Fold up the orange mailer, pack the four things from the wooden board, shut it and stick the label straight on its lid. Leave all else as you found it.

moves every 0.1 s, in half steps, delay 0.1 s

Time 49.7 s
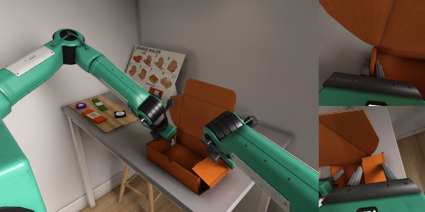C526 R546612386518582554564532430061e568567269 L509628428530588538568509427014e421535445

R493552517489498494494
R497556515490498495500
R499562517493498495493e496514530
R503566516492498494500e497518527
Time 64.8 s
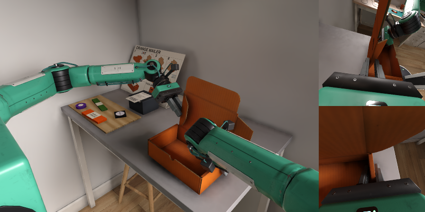C526 R550628387541586531571492430018e566566288 L522596428551558436428488432014e400568456

L519498491
R501528504503504492507
hold
hold
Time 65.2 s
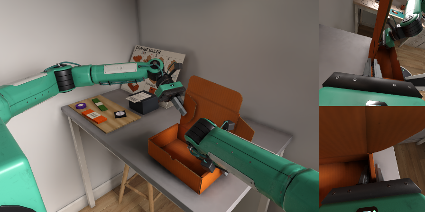C526 R551628387541586531571491430018e566566287 L524595427551558436428489432005e404567455

hold
R498518507502504490510
R495504510503504492508
R495478504510504502500e500490497
R499448496513504512496 L505502493
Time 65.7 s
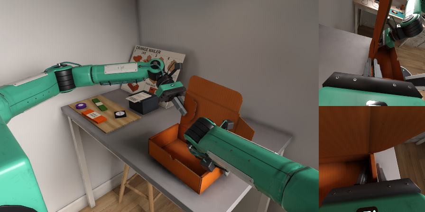C526 R550628388541586530571491430027e566566288 L524595427551558436428489432005e404567455

R502414493512496511500
R505402493511484504495
R519426492514464501500
R529456491521446503493
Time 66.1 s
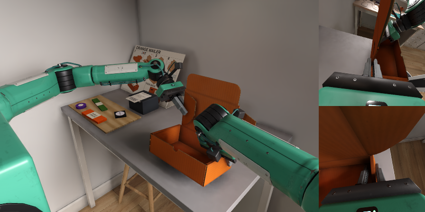C526 R552614386533587537573501432022e568560280 L525594428552556435428488432006e403568455

R535480486524438506500e503514400 L505508490503500503500
R537488481524434506490e497514408
R538486480524432506490e494522416
R539488477522432507490
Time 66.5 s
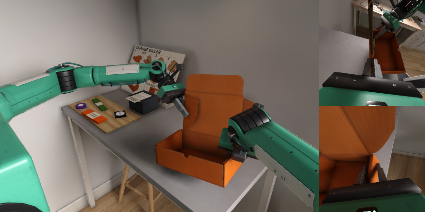C526 R559609385511581557594510467030e568561261 L526595424550555433427485433008e405568455

R541492483522432507490
R542498493522432507490
R544502502521432506490
R540504513521432506490
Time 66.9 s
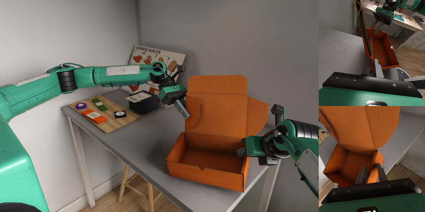C526 R565608385482573567598516509030e567569256 L527596424551555434428486432011e405568454

R532504522521434506500
R517500533520438504503
R487494546514458504500
R459486551507478502516
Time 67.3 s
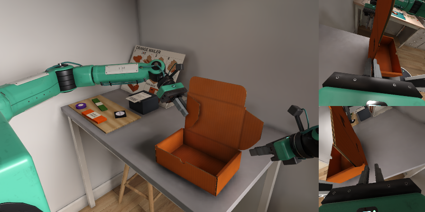C526 R573609389444560558578515561020e567578272 L525596427551557436428488432004e404567455

R443482517504492499500
R442482481502498499514
R439482476
R437478494
